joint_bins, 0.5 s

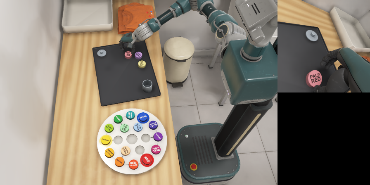R joints 35 79 -55 105 37 -63 80, 491 -450 57, 0 -1 -100, 75 -66 0, 49, tips 15 15 124, 24 78 125, 6 79 126, -10 40 66, -21 39 59. Torso joints 665. Base. Camera 532 599 1232, -5 -54 -84, -99 11 -1

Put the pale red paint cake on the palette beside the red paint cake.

120 121 124 120 116 137 135 129 128 128 128 128 128 128 128 128 128 128 128 128 128 128 128 128 128 128 128
